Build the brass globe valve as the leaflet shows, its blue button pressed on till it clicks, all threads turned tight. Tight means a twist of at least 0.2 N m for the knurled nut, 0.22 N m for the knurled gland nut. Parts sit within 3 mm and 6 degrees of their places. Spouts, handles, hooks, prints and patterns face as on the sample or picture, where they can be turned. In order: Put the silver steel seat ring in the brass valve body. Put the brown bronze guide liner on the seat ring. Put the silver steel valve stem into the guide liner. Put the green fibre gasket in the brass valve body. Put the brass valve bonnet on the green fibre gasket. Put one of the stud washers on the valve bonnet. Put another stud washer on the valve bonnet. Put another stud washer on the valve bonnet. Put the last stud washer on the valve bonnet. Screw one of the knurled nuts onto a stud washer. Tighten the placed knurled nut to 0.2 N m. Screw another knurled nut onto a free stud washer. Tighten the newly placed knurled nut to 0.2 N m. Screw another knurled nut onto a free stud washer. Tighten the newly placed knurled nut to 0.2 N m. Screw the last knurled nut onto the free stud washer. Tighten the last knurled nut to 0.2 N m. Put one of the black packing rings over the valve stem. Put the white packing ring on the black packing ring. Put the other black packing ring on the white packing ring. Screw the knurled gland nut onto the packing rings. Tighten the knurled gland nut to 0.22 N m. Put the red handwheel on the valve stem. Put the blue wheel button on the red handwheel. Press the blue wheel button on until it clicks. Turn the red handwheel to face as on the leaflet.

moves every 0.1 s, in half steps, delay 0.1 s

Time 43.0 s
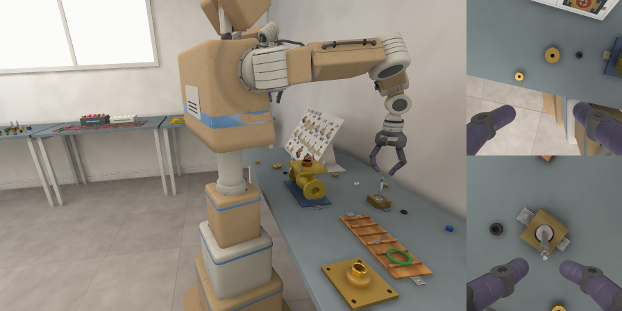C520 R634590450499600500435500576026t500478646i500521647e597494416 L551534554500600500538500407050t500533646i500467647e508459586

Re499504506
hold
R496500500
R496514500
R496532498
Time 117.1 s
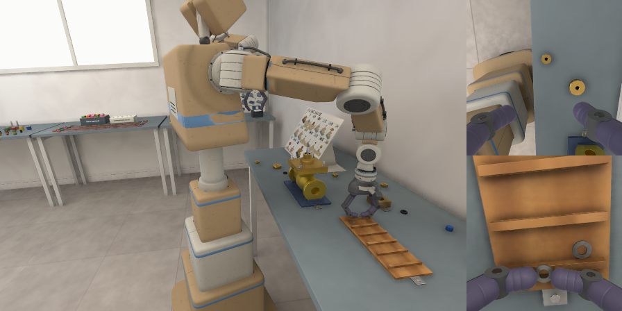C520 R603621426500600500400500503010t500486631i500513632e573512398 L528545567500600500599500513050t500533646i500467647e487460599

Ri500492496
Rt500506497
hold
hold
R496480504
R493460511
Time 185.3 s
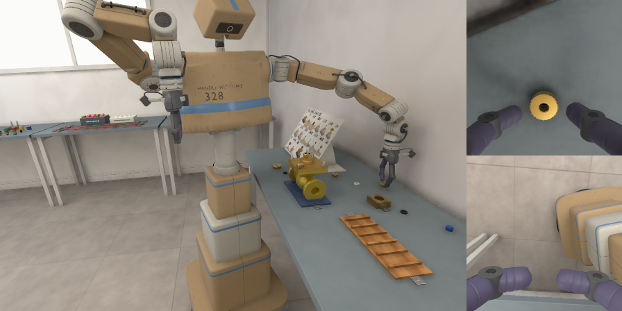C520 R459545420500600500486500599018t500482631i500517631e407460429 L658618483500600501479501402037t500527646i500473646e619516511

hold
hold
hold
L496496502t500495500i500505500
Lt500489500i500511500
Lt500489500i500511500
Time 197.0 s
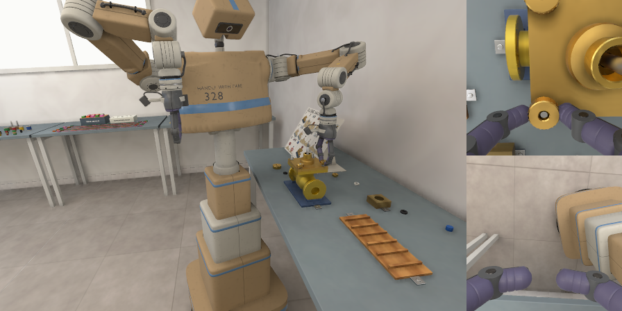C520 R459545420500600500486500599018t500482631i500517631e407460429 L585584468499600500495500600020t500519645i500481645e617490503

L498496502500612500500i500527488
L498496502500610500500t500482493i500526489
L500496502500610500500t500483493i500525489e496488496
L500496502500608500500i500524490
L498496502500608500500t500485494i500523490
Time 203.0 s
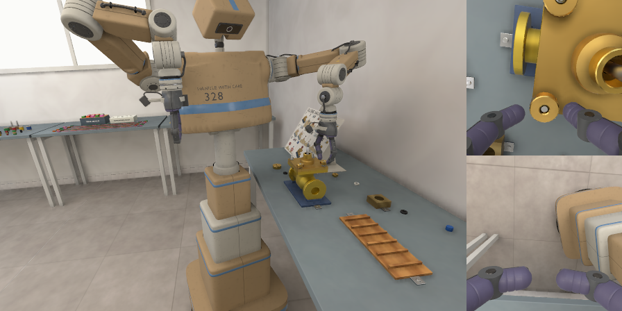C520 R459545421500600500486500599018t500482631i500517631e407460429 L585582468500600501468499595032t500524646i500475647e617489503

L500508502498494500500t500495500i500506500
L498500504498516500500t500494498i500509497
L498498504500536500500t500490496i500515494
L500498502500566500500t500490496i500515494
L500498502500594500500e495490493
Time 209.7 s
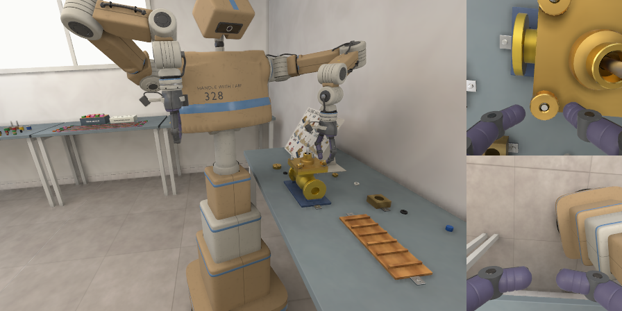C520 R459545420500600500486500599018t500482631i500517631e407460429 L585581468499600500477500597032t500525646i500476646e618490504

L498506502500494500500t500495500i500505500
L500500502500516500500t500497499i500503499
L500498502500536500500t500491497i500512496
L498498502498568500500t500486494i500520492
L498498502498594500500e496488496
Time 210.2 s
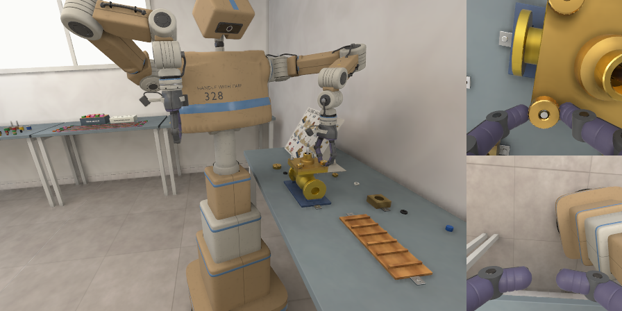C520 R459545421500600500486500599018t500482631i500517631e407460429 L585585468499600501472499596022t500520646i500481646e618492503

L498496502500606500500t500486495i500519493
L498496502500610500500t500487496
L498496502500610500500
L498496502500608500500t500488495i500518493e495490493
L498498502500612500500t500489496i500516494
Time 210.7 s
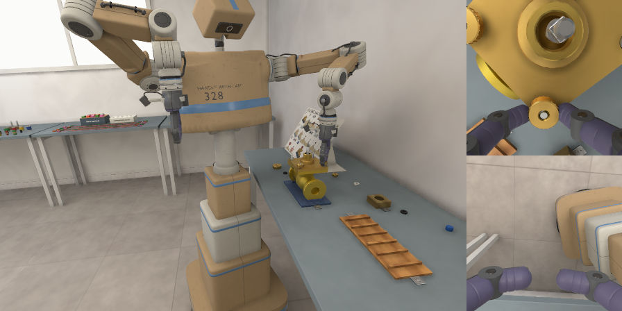C520 R459545420500600500486500599018t500482631i500517631e407460429 L585585468500600500560500580020t500518646i500481646e617490503

L498498504498612500500t500490497i500515495
L500496504498608500500t500491497i500514495e496488498
L500498504500608500500
L500498504500610500500t500492497i500513496
L500498502500610500500i500512496
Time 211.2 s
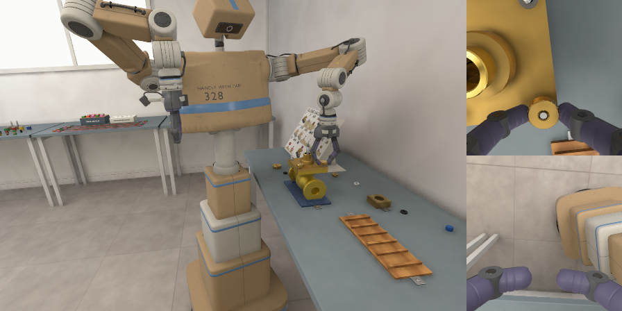C520 R459545420500600500486500599018t500482631i500517631e407460429 L585585468500600500600500492021t500519646i500481646e616487502

L500498504500610500500e493488493
L500498504500610500500t500493497i500511496
L500498504500610500500e502504500
L500498502500610500500
L500498502500610500500t500491497i500513496
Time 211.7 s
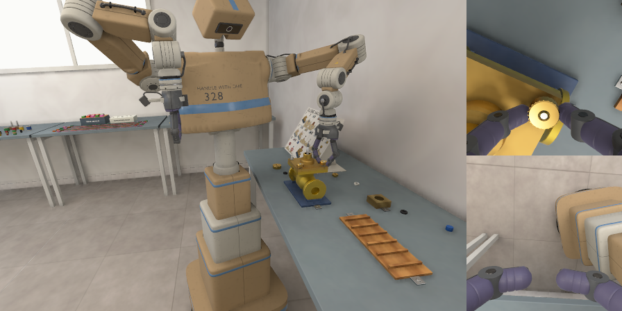C520 R459545420500600500486500599018t500482631i500517631e407460429 L585585468500600500547501412021t500519646i500481646e616486501

L502496502498608500500t500489497i500515495
L500496502498610500500t500489496i500516494
L500498502500610500500i500515494e500506498
L502498502500610500500t500490496i500514495
L502498502500608502500t500491497i500513496
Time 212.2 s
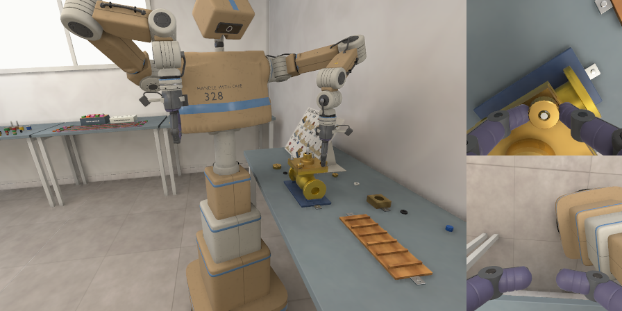C520 R459545420500600500486500599018t500482631i500517631e407460429 L585585468500600501450500413021t500519646i500481646e615486501

L500498502498608500500i500512496
L500498502498610500500
L500496502500608500500t500491497e500506498
L500496502500604500500i500511496
L500498502500566500500
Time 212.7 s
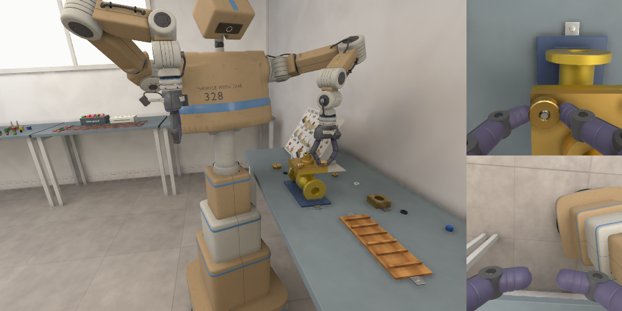C520 R459545420500600500486500599018t500482631i500517631e407460429 L585585468500600500401500485021t500519646i500482646e616486501

Lt500492497
hold
hold
L500492502t500496499i500505499
L500488502500498500500t500499500i500500501
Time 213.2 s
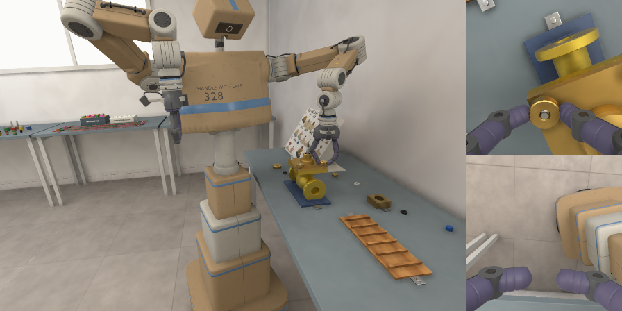C520 R459545420500600500486500599018t500482631i500517631e407460429 L585585468500600501403500524021t500520646i500482646e616486501

L500480502500484500500t500502500i500498500
L498476502500464500500t500504499i500496499
L498482502500434500500i500496499
L498492502500408500500t500503500
L498498502500396500500i500498500e502504500
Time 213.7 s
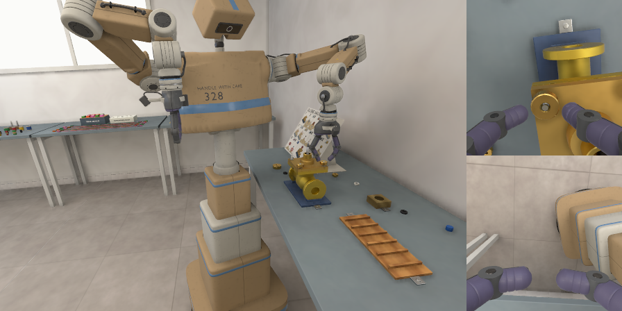C520 R459545421500600500486500599018t500482631i500517631e407460429 L585581468500600501401500488030t500524646i500478646e616485503

L500498502500394500500
L500496502500394498500
L498498502500396498500
L496498502500394500500i500499501
L498498504500392500500e502506500
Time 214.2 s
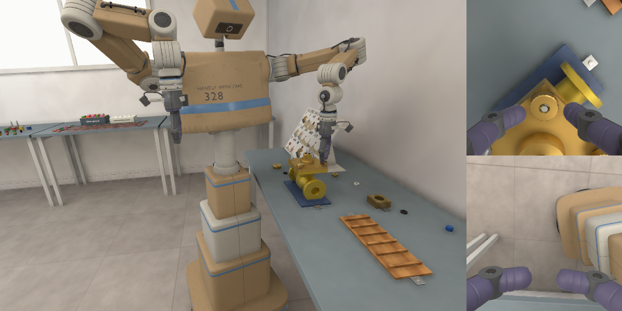C520 R459545420500600500486500599018t500482631i500517631e407460429 L585581468500600500453500412032t500525646i500476646e617487503

L500498502500394500500
L500498502500394500500
L498498502500394500500
L498496502500392498500e498502496
L498496502502392498500
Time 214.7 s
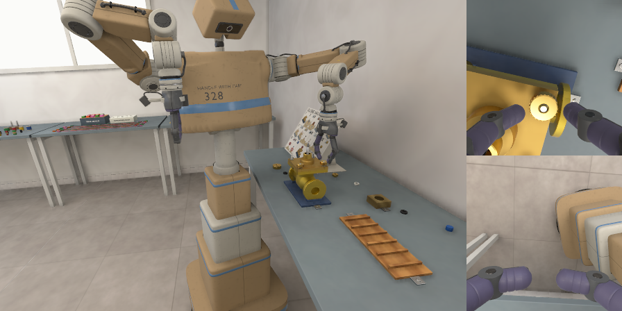C520 R459545421500600500486500599018t500482631i500517631e407460429 L585581468499600500547500412033t500525646i500475647e618489504

L498496502500394500500e496502496
L498498502500392500500e498490498
L500498502500394500500
L500498502500396500500
L498498504500394500500
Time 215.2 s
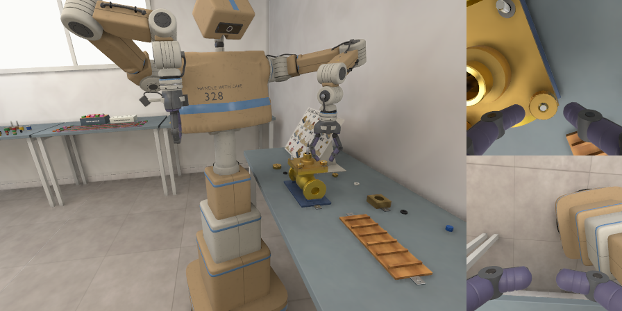C520 R459545421500600500486500599018t500482631i500517631e407460429 L585581468500600500599500489033t500525646i500475647e617488503

L500498504500392500500e498504498
L498496502500392500500
L498496502500394500500e493488493
L498498502500396500500
L500498502500394500500
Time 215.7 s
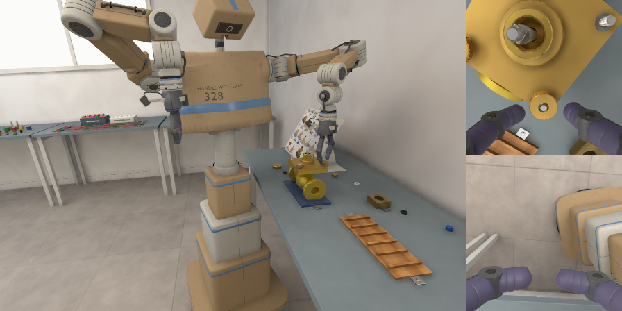C520 R459545421500600500486500599018t500482631i500517631e407460429 L585581468500600500565500576033t500525646i500475647e617489504

L500498502500394500500
L500496502500392500500e502504500
L498498502500396500500
L498510502500420500500
L498522504500448500500t500495500i500506500
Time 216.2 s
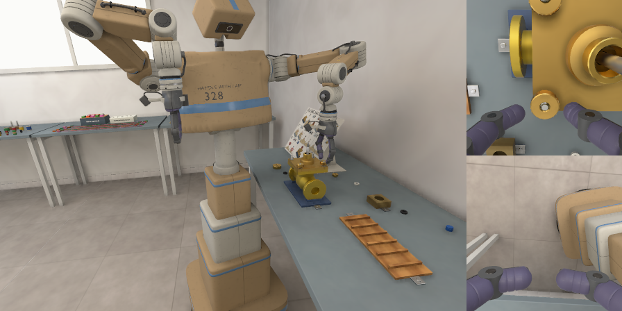C520 R459545420500600500486500599018t500482631i500517631e407460429 L585582468500600500477500597033t500525646i500475647e618490504

L500518504500474500500
L500506502500494500500t500495500i500506500
L498500502500516500500t500497499i500506498
L498498502500536500500t500492497i500512495
L498498502500566500500t500489496i500517493e495492493
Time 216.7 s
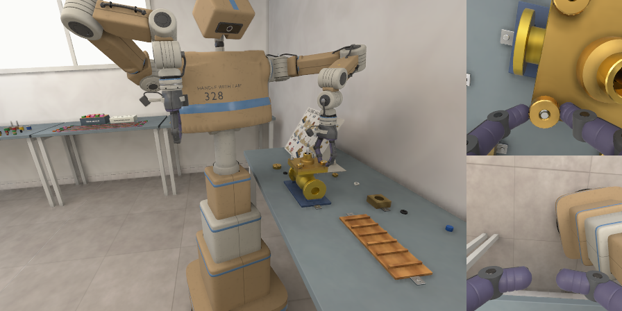C520 R459545421500600500486500599018t500482631i500517631e407460429 L585585468500600500469500595023t500520646i500481647e618493503

L498498502500594500500i500515494
L498496502500606500500t500489496i500516494
L498496504500608500500
L500496504498610500500e496488498
L500496504500610502500
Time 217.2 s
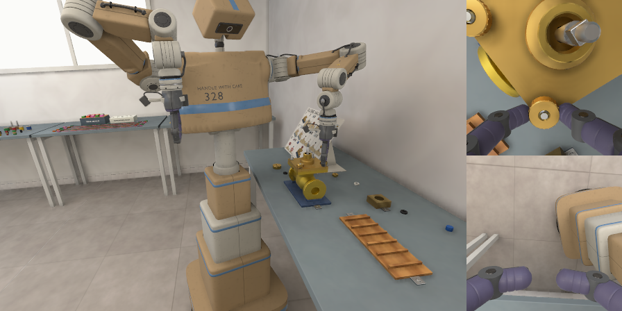C520 R459545420500600500486500599018t500482631i500517631e407460429 L585585468500600500553500585021t500519645i500482646e617491503

L500496504500608500500
L498498502500608500500
L500498502500610500500e495488493
L500496504500610500500
L500496504500608500500t500491497i500516494
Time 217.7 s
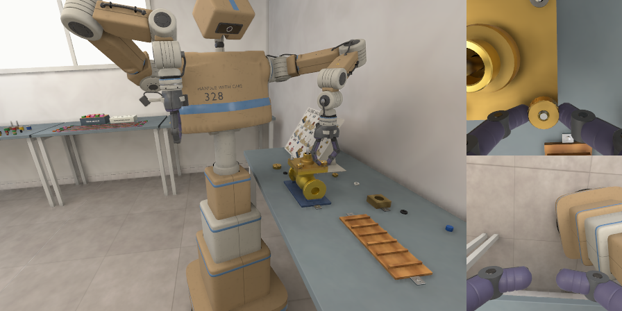C520 R459545420500600500486500599018t500482631i500517631e407460429 L585585468500600500600500501021t500519645i500481646e616488502

L500498504500610500500
L500498504500608500500e496486496
L500496504498608500500
L500496502500610500500
L500498502500610500500e500506498
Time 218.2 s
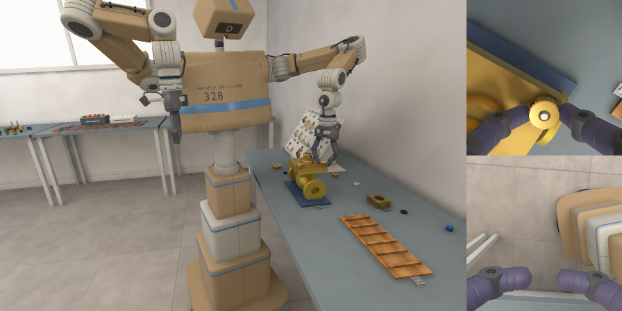C520 R459545420500600500486500599018t500482631i500517631e407460429 L585585468500600500563500422021t500519645i500482646e616486501

L502498502500608500500
L502496502498610500500
L502496502498610500500i500515495
L500498502500610500500
L500498502500608500500t500491497i500514495e500506498
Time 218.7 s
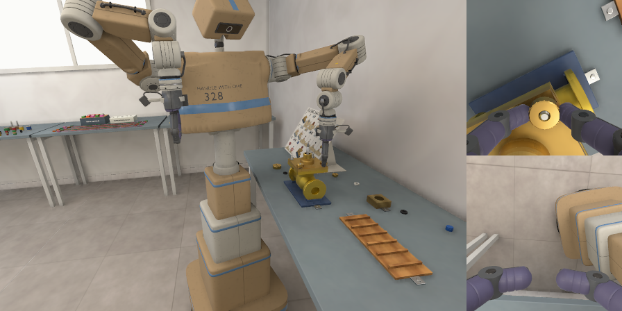C520 R459545420500600500486500599018t500482631i500517631e407460429 L585585468500600500459500409021t500519646i500482646e615486501

L502496502500608500500
L500498502500610502500
L500498502500610500500
L500496500498612500500t500492497i500512496
L500496500498604500500e502506500
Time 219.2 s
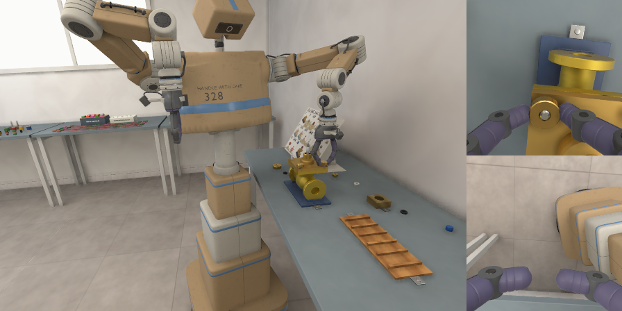C520 R459545420500600500486500599018t500482631i500517631e407460429 L585585468500600501401500484021t500519646i500482646e615486501

L500498502500566502500
L500498502500524502500i500511496
hold
hold
L498492502t500493498i500509497
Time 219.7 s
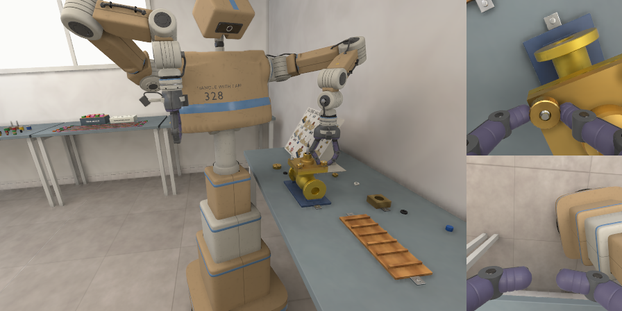C520 R459545420500600500486500599018t500482631i500517631e407460429 L585585468499600500403499524021t500520646i500482646e616486502

L498488502500496498500t500498499i500503499
L498480502500484498500t500501500i500499500
L498474502500464500500t500503500i500497500
L498480502500432500500t500504500i500496500
L500492502500404500500t500503500i500495500
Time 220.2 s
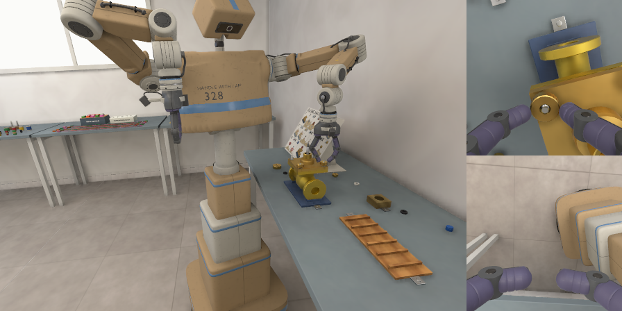C520 R459545420500600500486500599018t500482631i500517631e407460429 L585582468500600500400500505025t500522646i500480647e616485502

L500498502500394500500t500502500
L500498502500390500500e498504498
L498498502500388500500
L498498504500390500500
L498498504502388500500
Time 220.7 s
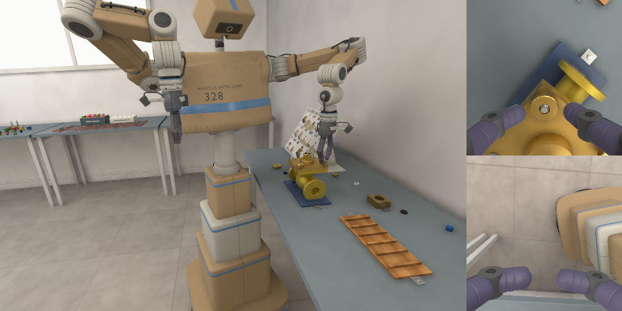C520 R459545420500600500486500599018t500482631i500517631e407460429 L585582468499600500440500420032t500525646i500476647e617486503

L498498502502386500500
L498496502500390498500
L498496502500388498500e498506496
L500498502500390500500
L498498502500388500500
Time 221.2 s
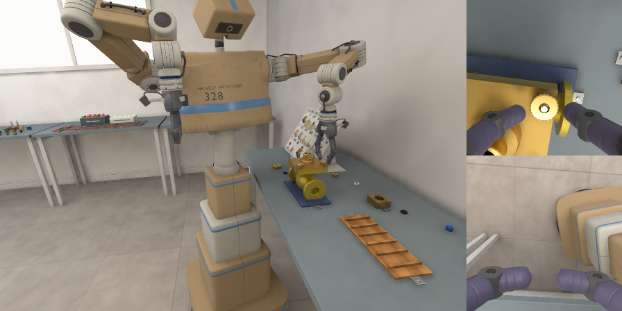C520 R459545420500600500486500599018t500482631i500517631e407460429 L585581468500600500528500404032t500525646i500476647e617489504

L498498502500390500500e496494496
L500498502500390500500e494484495
L500496502500390500500
L498496502502388500500
L498498502502388500500
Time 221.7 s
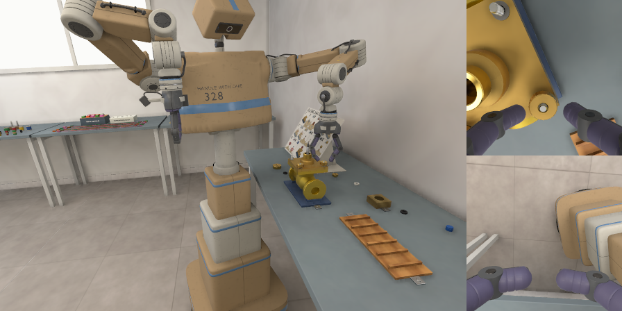C520 R459545420500600500486500599018t500482631i500517631e407460429 L585582468500600500597500474032t500525646i500476647e617488504

L500498502500388498500e498506496
L500498502500388498500e495490493
L498498504500394500500
L498510502500418500500
L500520502500448500500t500495500i500505500e499514494
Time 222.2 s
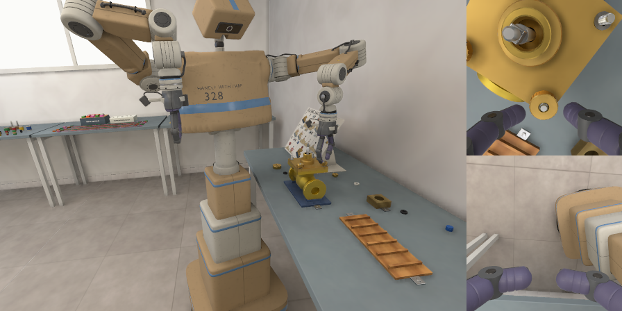C520 R459545420500600500486500599018t500482631i500517631e407460429 L585582468500600500568500573032t500525646i500476647e617489503

L498516502500474500500e499508494
L498506504500494500500t500495500i500505500e498506496
L498500502500516500500t500498499i500504499e500500498
L498500502500536500500t500492497i500513495
L498498502498566500500t500486494i500522490
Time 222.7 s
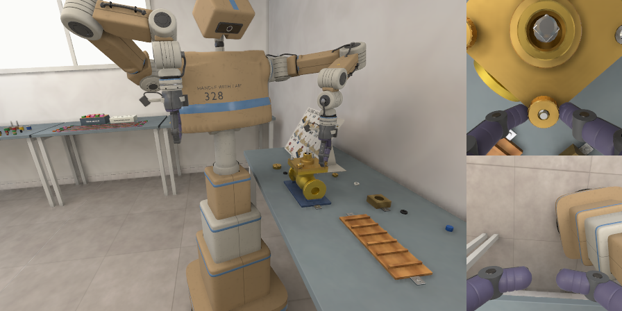C520 R459545420500600500486500599018t500482631i500517631e407460429 L585585468500600501562500579024t500520646i500480647e617491503

L500498504498592500500t500486494i500522491
L500498504500606500500t500484494i500523491e496490496
L500496504500608500500t500484494i500524490
L500496502500606500500t500484494i500525489
L500496502500608500500
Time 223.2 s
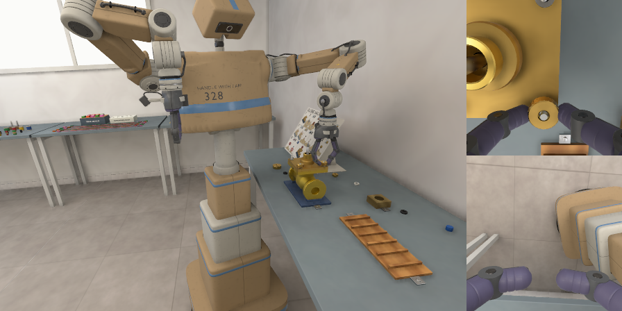C520 R459545420500600500486500599018t500482631i500517631e407459429 L585585468500600500600500505020t500518645i500481646e617489502

L500496504500606500500t500485494i500524490e493486493
L500498504500606500500t500483493i500527488
L500496504500608500500t500477489i500534482
L500496502500608500500t500476489i500535481
L500498502500608500500i500536481
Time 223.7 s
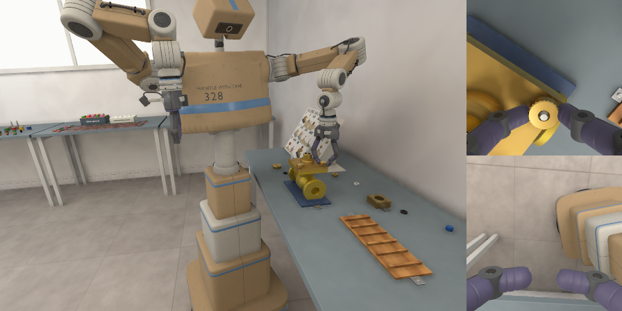C520 R459545420500600500486500599018t500482631i500517631e407460429 L585585468500600501568501426020t500518645i500482646e616487501

L500496504498608500500
L500496504498606502500
L502498502500602500500t500476488
L500498502500588500500
L500496502500570500500
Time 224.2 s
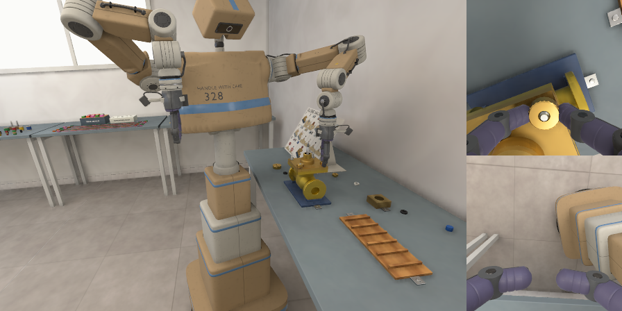C520 R459545420500600500486500599018t500482631i500517631e407460429 L585586468500600500469500405019t500518645i500482646e615486501

L502496502500558500500
L502496502500556500500
L500496502498558500500
L500498502498554500500e508514505
L500498502500534500500
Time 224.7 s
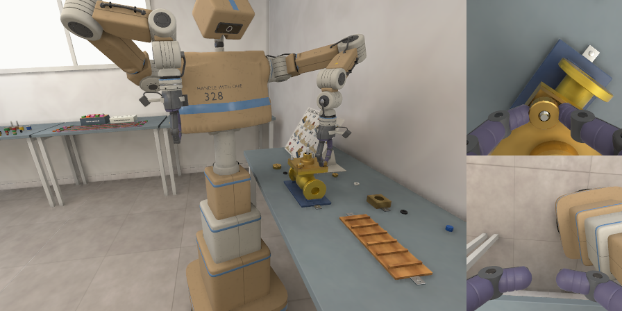C520 R459545420500600500486500599018t500482631i500517631e407460429 L585585468500600500425500434019t500518645i500482646e615485501

hold
L500496502500504500500
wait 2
Lt500481492i500528487
Lt500493498i500510497
Lt500501500i500499500
Lt500503500i500497500
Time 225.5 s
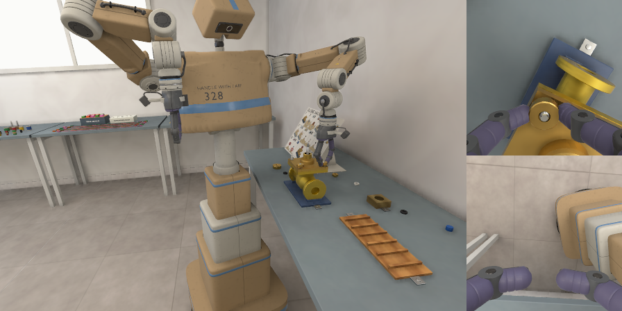C520 R459545420500600500486500599018t500482631i500517631e407460429 L585585468500600500418500442020t500519645i500482646e616487501

Lt500503500i500497500
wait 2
Lt500501500i500498500
Lt500502500i500498500
Li500498500
hold
Li500499500
hold
L500494502
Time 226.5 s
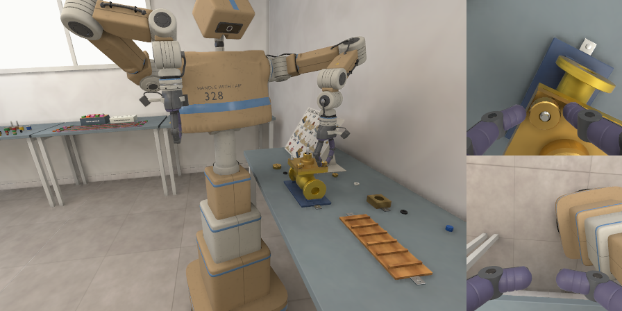C520 R459545420500600500486500599018t500482631i500517631e407460429 L585585468500600500418500443031t500524646i500476646e616487502

L500480504
L501462506t500503500i500497500
L508458517
L519466530
L533494548
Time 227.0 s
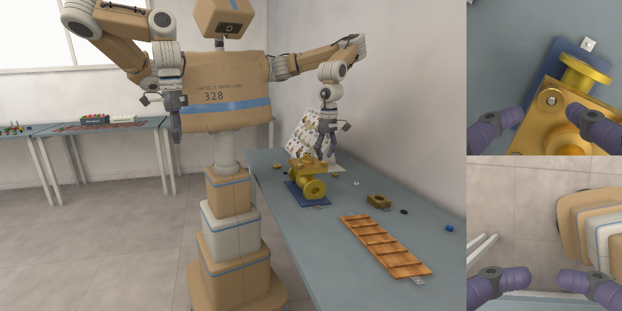C520 R459545420500600500486500599018t500482631i500517631e407460429 L586579469500600500418500443036t500527646i500474646e617483505

L545524565
L552546576500502500500
L554554578e529552580
L554554578500502500500e524558589
L554554576e516556590
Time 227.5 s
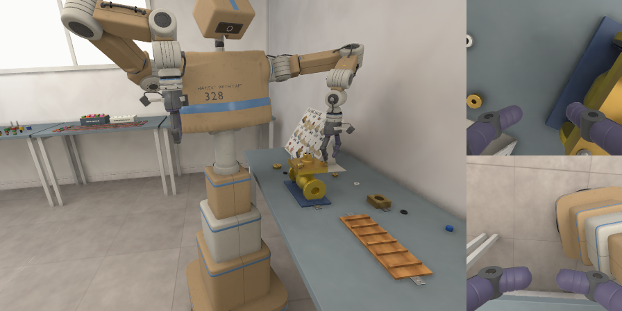C520 R459545421500600500486500599018t500482631i500517631e407460429 L600588487499600500417499443037t500527646i500473646e625490524

L554554578500502498500e510544592
L554554578500502498500e498536588
L550552574
L545546567500502498500
L534534552
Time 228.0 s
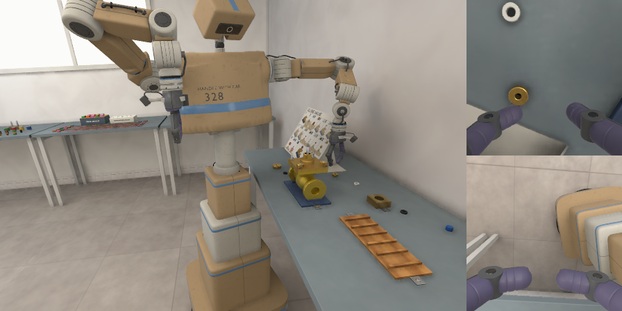C520 R459545421500600500486500599018t500482631i500517631e407460429 L614603507499600500417500445037t500527646i500473646e627502548

L522520535
L508508515
hold
hold
L496496502
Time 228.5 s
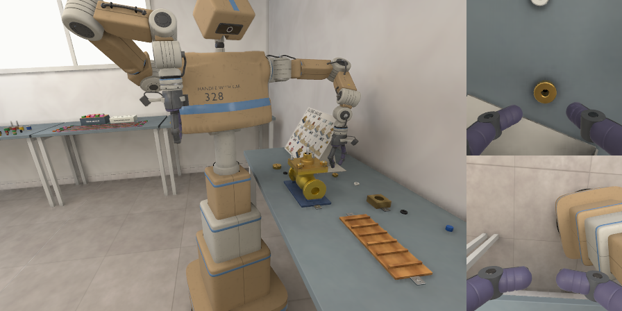C520 R459545421500600500486500599018t500482631i500517631e407460429 L619607513500600500416500445037t500527646i500473646e626503555

L498498502
L498514502
L496532502
L496546502
L496548500498502500500e501520472
L496536500e500520484
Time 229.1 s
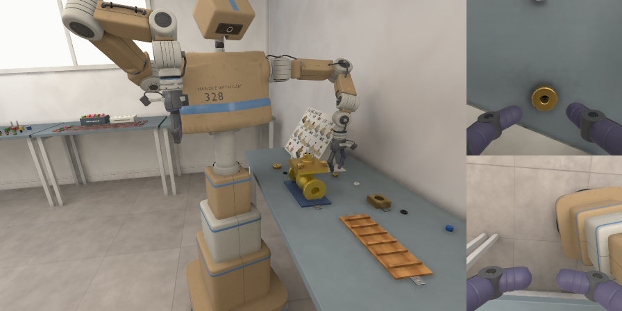C520 R459545421500600500486500599018t500482631i500517631e407460429 L618614513500600501416500445037t500527646i500473646e627505551

L498522502
L498508502
hold
hold
Lt500495500i500505500
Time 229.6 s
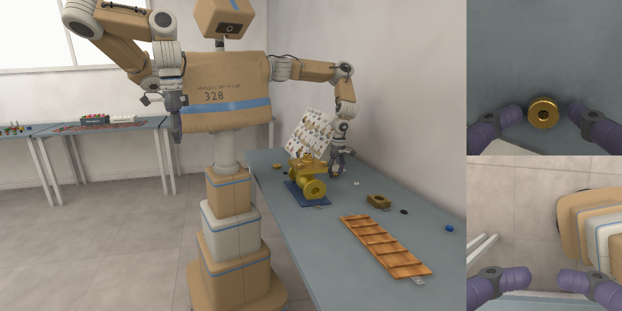C520 R459545421500600500486500599018t500482631i500517631e407460429 L618620513500600500416500446037t500527646i500473646e626508548

Lt500489500i500511500
Lt500489500i500511500
Lt500498500i500503500
Lt500491496i500515494
Lt500481491i500529486
